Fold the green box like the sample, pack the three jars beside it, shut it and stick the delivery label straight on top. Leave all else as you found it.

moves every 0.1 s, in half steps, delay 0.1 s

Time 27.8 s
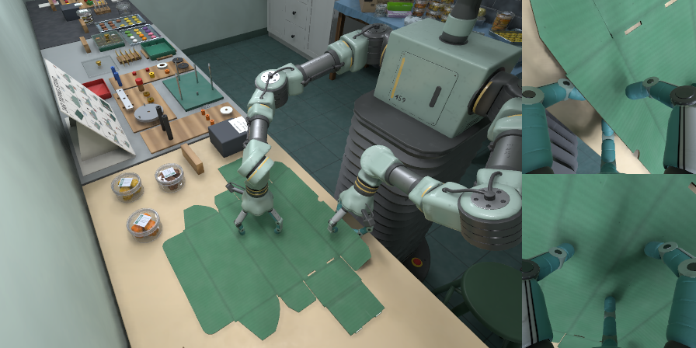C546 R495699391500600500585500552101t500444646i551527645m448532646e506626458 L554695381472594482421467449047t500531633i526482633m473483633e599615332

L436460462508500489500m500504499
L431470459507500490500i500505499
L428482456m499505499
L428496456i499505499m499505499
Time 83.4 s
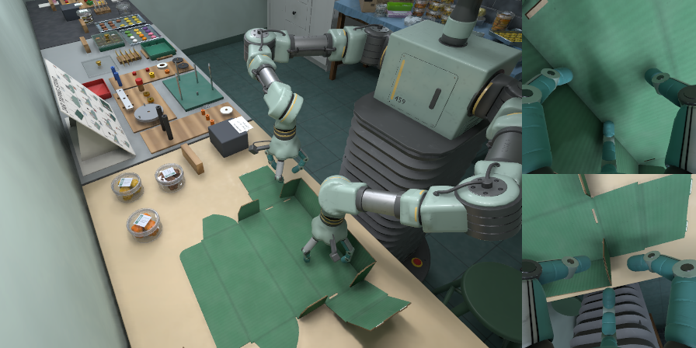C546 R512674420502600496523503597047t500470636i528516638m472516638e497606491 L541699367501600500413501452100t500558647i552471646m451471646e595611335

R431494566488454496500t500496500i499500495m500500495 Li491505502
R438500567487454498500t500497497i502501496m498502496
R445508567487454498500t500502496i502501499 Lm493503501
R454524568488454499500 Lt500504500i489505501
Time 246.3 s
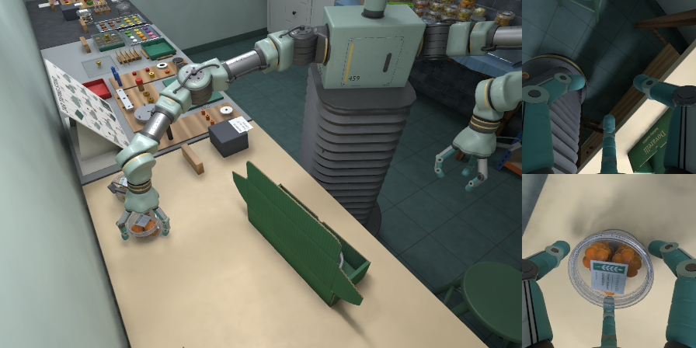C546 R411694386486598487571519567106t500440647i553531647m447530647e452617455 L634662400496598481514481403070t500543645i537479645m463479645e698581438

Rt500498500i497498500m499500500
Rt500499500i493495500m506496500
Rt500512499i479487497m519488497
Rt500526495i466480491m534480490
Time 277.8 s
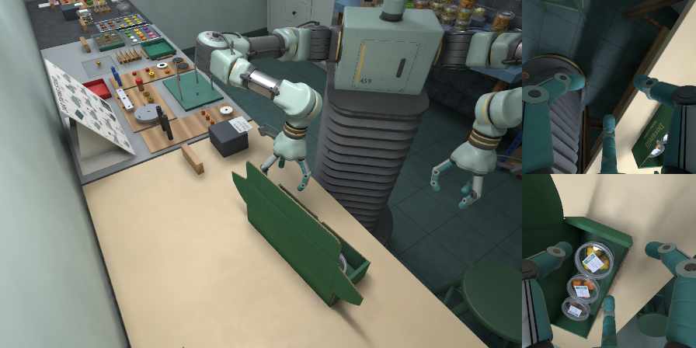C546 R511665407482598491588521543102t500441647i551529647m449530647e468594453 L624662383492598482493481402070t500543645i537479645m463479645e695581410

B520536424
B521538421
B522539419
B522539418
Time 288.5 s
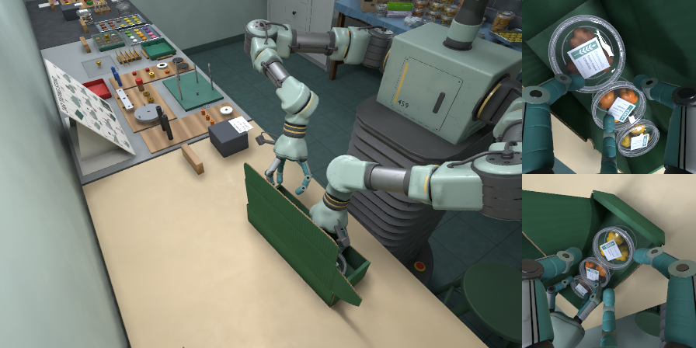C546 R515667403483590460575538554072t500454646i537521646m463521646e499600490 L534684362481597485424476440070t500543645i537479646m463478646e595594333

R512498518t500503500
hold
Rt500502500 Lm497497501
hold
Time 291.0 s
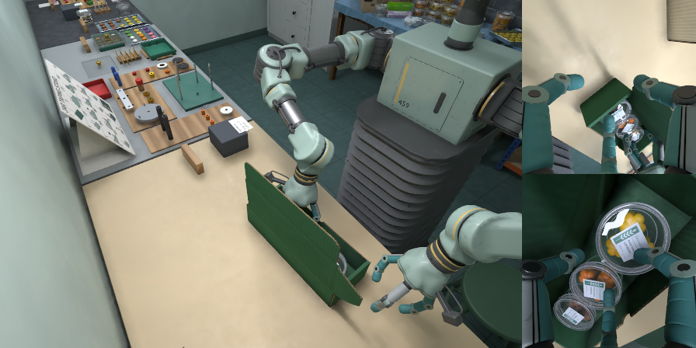C546 R518684381482597485576524560070t500457646i538521645m463521645e507605454 L561667318458590494429463440071t500543645i538478645m462478646e654595313

L418504533e408492509
R498514503499500502500i499501501 L444502541e434498507
hold
Rm499501501
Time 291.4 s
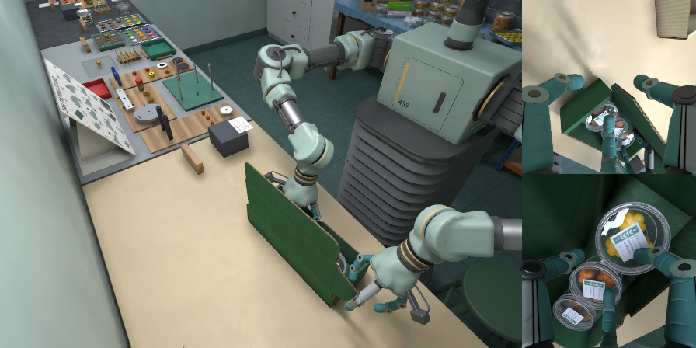C546 R518684381482597485576523560070t500457646i538521644m463521645e507605453 L549668321458590493429463440071t500543645i538478645m462478646e641594313

Ri499501502
hold
Rm498501502
Ri498502502
hold
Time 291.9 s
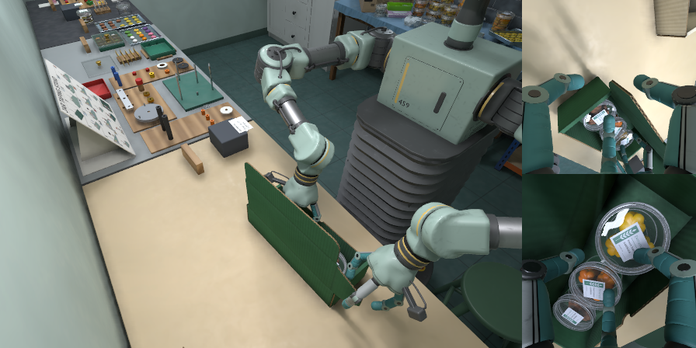C546 R518684381482597485576524560069t500457646i537521645m463521645e507605453 L549668321458590493430462440071t500543645i538478645m462478646e640594314

R499514502 L498498503
Rm498502502
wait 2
L518498520
L538498536
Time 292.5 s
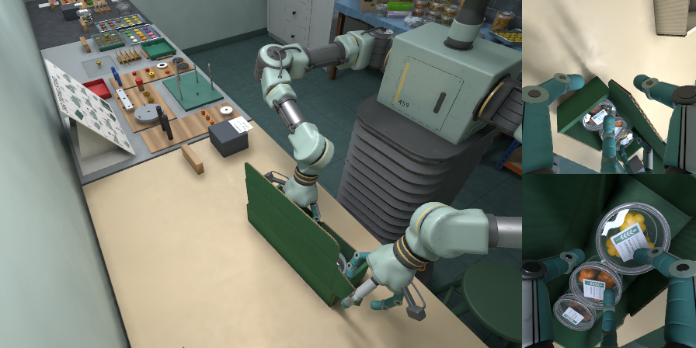C546 R518684381482597485576524560070t500457646i538521645m464521646e507605453 L548668322458590493430462440071t500543645i538478645m462478646e640594314

L554498552
Rm497501501 L557498562
L549498569
Rm496501501 L538498575
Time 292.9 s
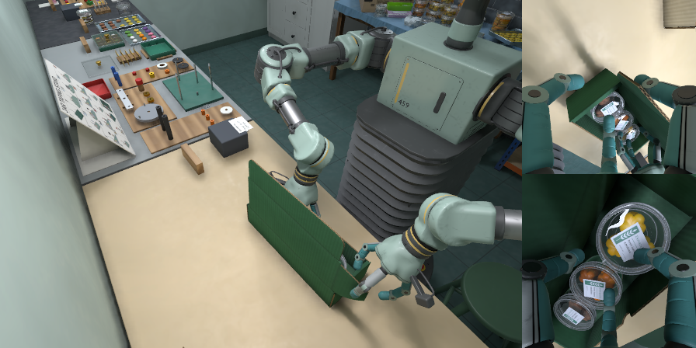C546 R518684381482597485576524560069t500457646i538521645m464521646e507605453 L555668328457590493430462440071t500544645i538478645m462478646e645594313

Rm496502501 L518498579t500497500e477490506
L500498580
L476498576t500496500
Rm496502501 L457498565t500496499
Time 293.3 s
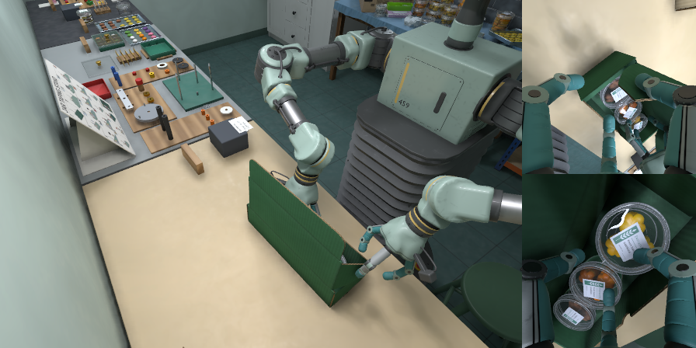C546 R518684381481597485576524560069t500457646i537521645m463521645e507605453 L559668341458590493430462440072t500545646i538478645m462478646e641592314

Ri498503501 L439498552t500496499
Rt500499499 L428498540
Rm496502501 L422498524
L421498508e428496523
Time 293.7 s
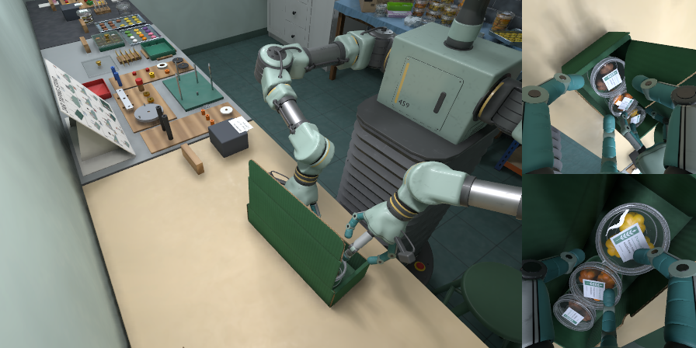C546 R518684381481597485576524560069t500457646i537521645m463521645e507605453 L551668348458590493430462440069t500541645i538478645m462478646e631592316

Rt500500501m496502502 L427498493500500500500t500501501
L435496484t500502501
Ri499502502 L457498485t500503501
L477498491
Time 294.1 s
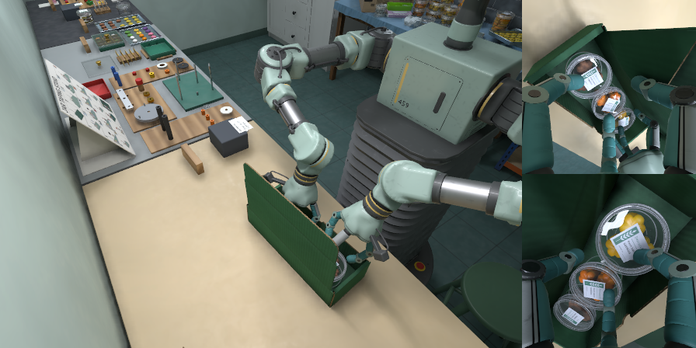C546 R518684381481597485576524560070t500457646i537522645m463522645e507605453 L539668348458591493430463440069t500540645i538478645m462478646e620592319

Lt500504500
Ri500502501
Lt500505500
hold
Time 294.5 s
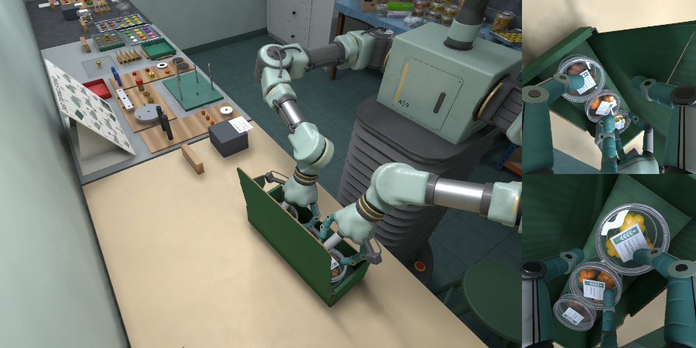C546 R518684381481597485576524560070t500457646i537522646m463521646e507605453 L537668347458590493430463440069t500541645i538478645m462478646e620592319

Lt500505501
Rm495502501
Lt500505501
hold
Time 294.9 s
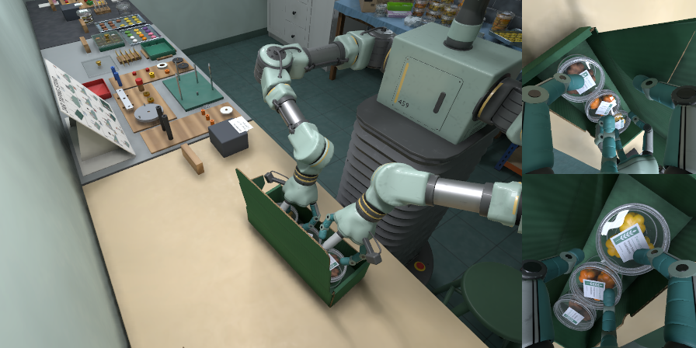C546 R518684381482597485576524560070t500457646i537522645m463521646e507605453 L537668347458590493430462440070t500543645i538478645m462478646e620592319

hold
Ri501502501
hold
L505498503
L533498519
L568498535
L601496544
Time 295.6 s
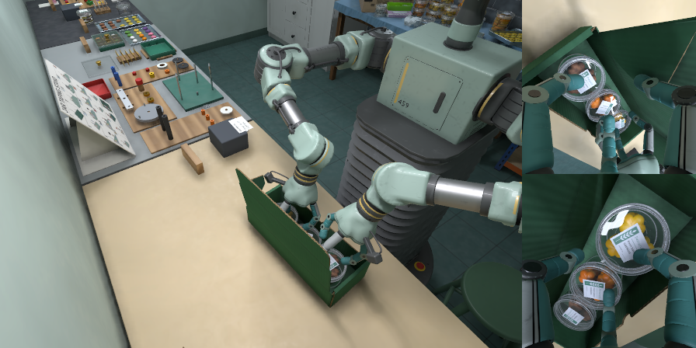C546 R518684381482597485576524560070t500457646i537522645m463521645e507605453 L539667349458590493430462440072t500545646i538478645m462478646e622592318

L614494543t500501500e563490483
L587494532e547492489
Ri502502502 L552496520t500498500
Lt500497500
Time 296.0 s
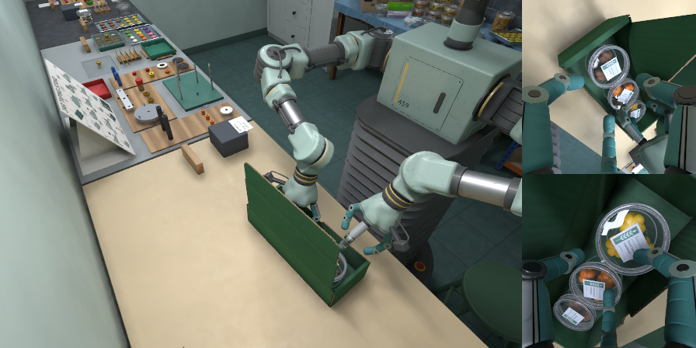C546 R518684381481597485576524560070t500457646i537521645m463521645e507605453 L555667355457590493430462440073t500546646i538478645m462478646e631590316

hold
hold
hold
hold
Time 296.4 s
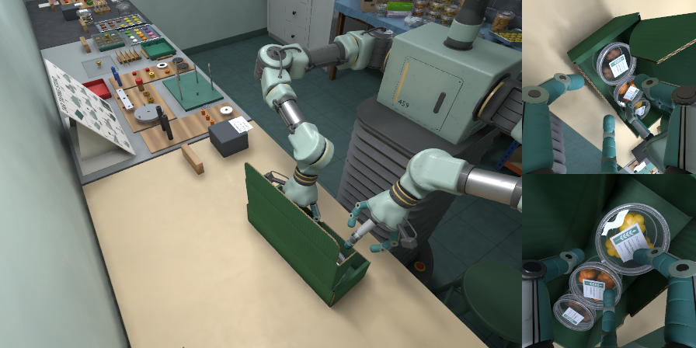C546 R518684381481597485576524560070t500457646i537521645m463521645e507605453 L556667355458590493430462440071t500544646i538478645m462478646e631590316

hold
hold
R505472513i502503502 L477470518504484501500t500495495i495503494m505503494
R511434530497502498500 L455444537509470501500t500495494
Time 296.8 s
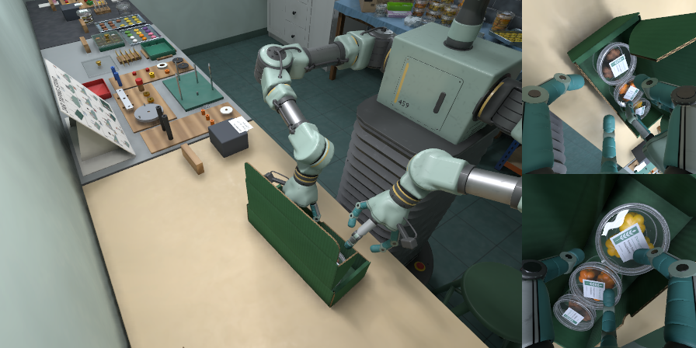C546 R518684381481597485576524560070t500457646i537521645m463521645e507605453 L556667355458590493430462439071t500543646i538478645m463478645e631590316

R519414560490508493500i502503501m496503501 L437420548512458501500t500496496i497501497m502501497
R523414592485514487500i499499499m502499500 L433410553513452502500t500495498i494503498m505503498
R527436622481520479500i499498498m504498499 L434406549513450502500t500499499i500500499m500500499
R521456634480524473500 L437408541515450503500t500498500i497502499m504502499e436450546
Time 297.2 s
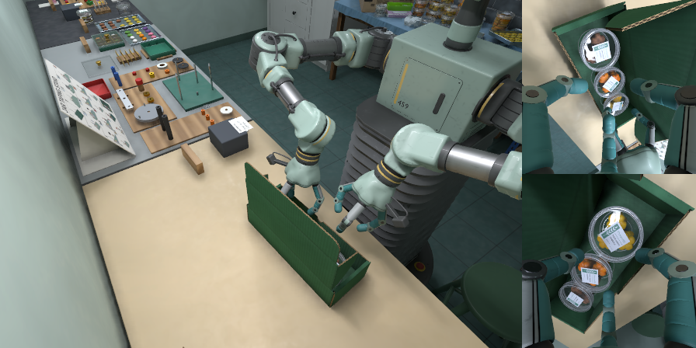C546 R521671393486597480581523554072t500457646i538523646m460523646e502598468 L545653362459591489448467421055t500536640i530482640m469482640e619583322

R496472634477526469500 L439410531515450503500t500502500i502499500m498499500
R467482631479528468500 L443412526514450505500i502499500
R437490624480528469500 L447412519514450505500
R417494618481528467500e519538689 L455418515513454506500t500501499
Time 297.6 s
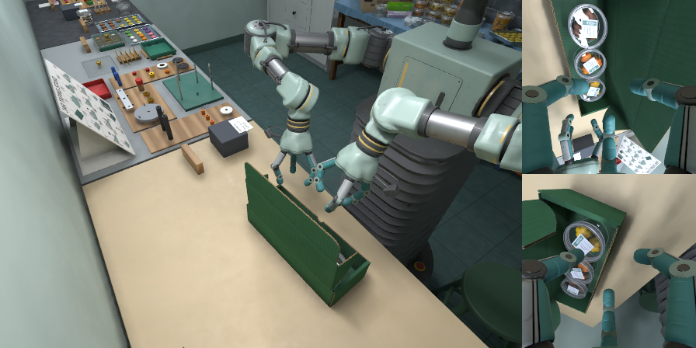C546 R520668411497596471590515541071t500457646i537522645m462521646e499601490 L537641366461591485470472409058t500537640i532481640m468482640e612576328

R406502605481528467500e529536667 L470438508509466504500
R403510586481528467500
R406532539480526466500
R415556492477522467500
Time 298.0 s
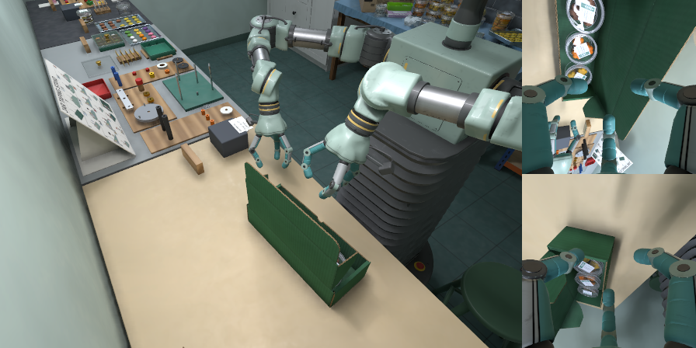C546 R503669428511591459597499524071t500457646i537522645m462521646e503609521 L532632368462591483487476404060t500538639i533481640m467481640e608571333

R443564460481516475500
R472558449487510484500
R500544448 L503498500
R512536452
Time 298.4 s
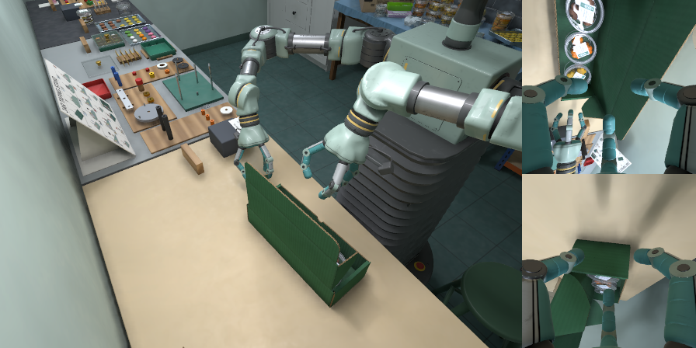C546 R496679421518585451598489517071t500457646i537522645m462521646e502617517 L531632367462591483487477404060t500538639i533481640m467481640e608571333

R513536468
R510538482
R502540497
R498538503
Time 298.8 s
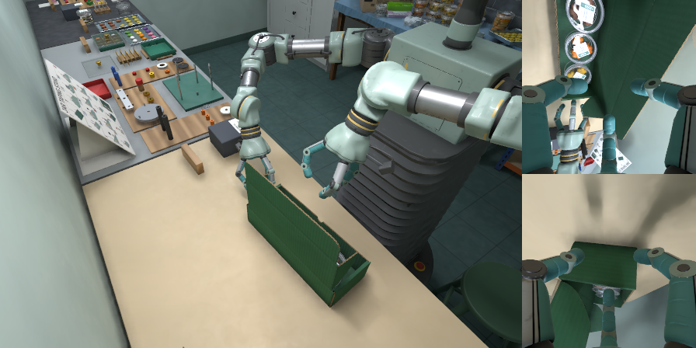C546 R497685416518585450598489517072t500457646i537522645m461522645e502621513 L531632368462591483487477404060t500538639i533481640m467481640e608571333

R497530508
Rm505498500
Rm508496501
Rm512495501
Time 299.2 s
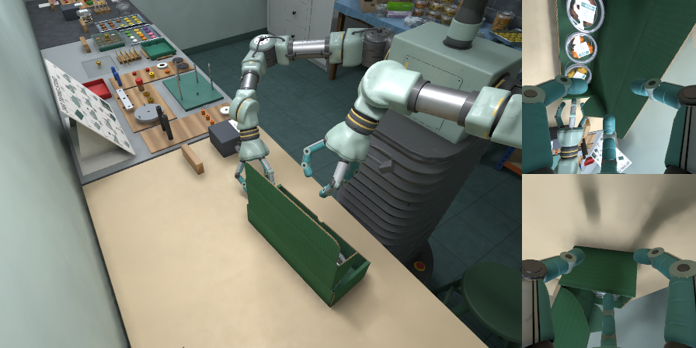C546 R497687418519583448598489517077t500457646i537522645m454525644e502622515 L532632368462591483487476404060t500538639i533481640m467481640e608571333

Rm514494501
Rm515492501
Rm517492501 L503498500
R506518499m518491500
Rm519490500 L505498496
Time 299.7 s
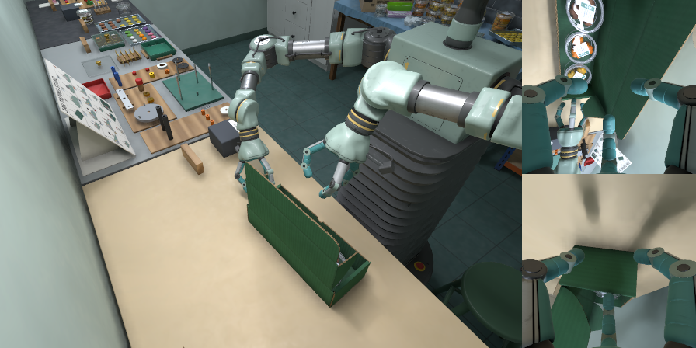C546 R497686417520583447598488518076t500457646i537522645m455525645e502623515 L532632368462591483487476404060t500538639i533481640m467481640e608571333

Rm520490500
Rm521489499
Rm522489499
Rm523488498
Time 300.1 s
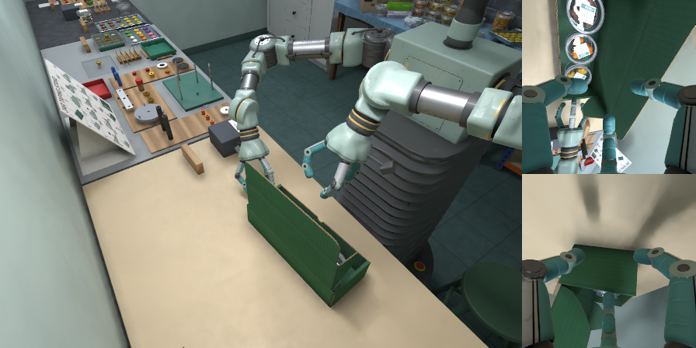C546 R497686417520583447598488518075t500457646i537522645m457525645e502623515 L532632367462591483487476404060t500538639i533481640m467481640e608571333

Rm524488498
Rm525487497
Rm525487497 L489498495502496501500
Rm526487497 L460492487503486502500
Rm527486496 L429488479506476502500
Rm527486496 L408484474508468503500
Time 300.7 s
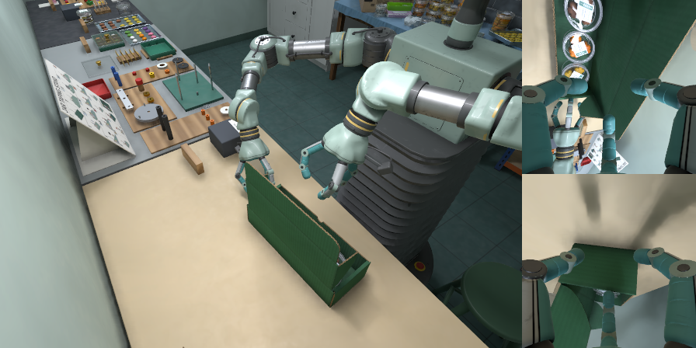C546 R497686417520582447598488518073t500457646i537522645m459524646e502623515 L527631366462591482493478403060t500538639i533481640m467481640e605572334

Rm528486495 L404484474509466504500
L405488475509466504500
Rm529485494 L418500477509470501500
L444528483508480499500
